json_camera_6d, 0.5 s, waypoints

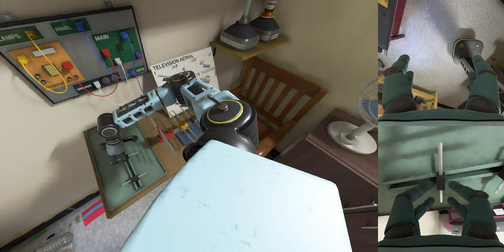R -328 147 629, -19 68 71, 44 71 -56, 27, tips 18 -21 131, 19 22 131, -19 21 131, -19 -21 131. L -409 482 8, 0 62 79, 41 -72 56, 112, tips 19 66 131, 19 -66 131, -19 -66 131, -19 66 131. Base. Head -66 52. Camera 1416, 0 -62 -79
{"right": {"position": [-0.328, 0.147, 0.629], "rotation": [0.879, -0.205, 0.430, 0.436, 0.708, -0.555], "gripper": 0.027, "thumb": [0.018, -0.021, 0.131], "index": [0.019, 0.022, 0.131], "middle": [-0.019, 0.021, 0.131], "ring": [-0.019, -0.021, 0.131]}, "left": {"position": [-0.409, 0.482, 0.008], "rotation": [-0.914, -0.320, 0.250, 0.406, -0.720, 0.562], "gripper": 0.112, "thumb": [0.019, 0.066, 0.131], "index": [0.019, -0.066, 0.131], "middle": [-0.019, -0.066, 0.131], "ring": [-0.019, 0.066, 0.131]}, "base": [0.000, 0.000, 0.000], "head": [-1.153, 0.907]}

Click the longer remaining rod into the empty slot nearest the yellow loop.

{"right": {"position": [-0.328, 0.151, 0.635], "rotation": [0.879, -0.204, 0.431, 0.436, 0.709, -0.555], "gripper": 0.026, "thumb": [0.018, -0.022, 0.131], "index": [0.019, 0.022, 0.131], "middle": [-0.019, 0.021, 0.131], "ring": [-0.019, -0.021, 0.131]}, "left": {"position": [-0.409, 0.482, 0.008], "rotation": [-0.914, -0.321, 0.249, 0.406, -0.720, 0.563], "gripper": 0.112, "thumb": [0.019, 0.066, 0.131], "index": [0.019, -0.066, 0.131], "middle": [-0.019, -0.066, 0.131], "ring": [-0.019, 0.066, 0.131]}, "base": [0.000, 0.000, 0.000], "head": [-1.153, 0.907]}
